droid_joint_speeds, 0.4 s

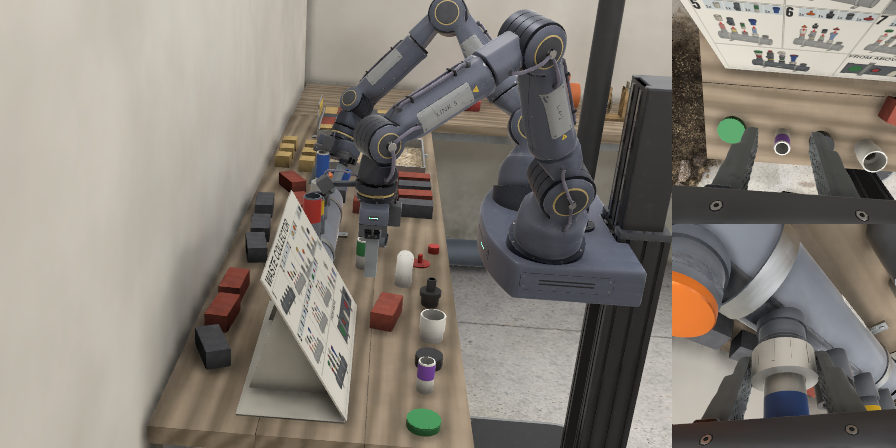R joints 6 40 -6 96 29 31 89, 559 -190 156, 32 44 -84, -81 58 0, 52. L joints 12 20 -22 89 -11 62 -28, 421 460 252, 0 0 -100, 0 -100 0, 43. Torso joints 563. Base. Camera 415 1753 859, 5 -92 -38, -100 -7 5

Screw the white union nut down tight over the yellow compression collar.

[-0.16, -0.09, -0.09, 0.23, 0.19, -0.41, 0.33, 0.41, 0.00, -0.01, 0.00, 0.01, 0.00, 0.00, 0.00, 0.61, 0.001, 0.000, 0.000, 0.000]
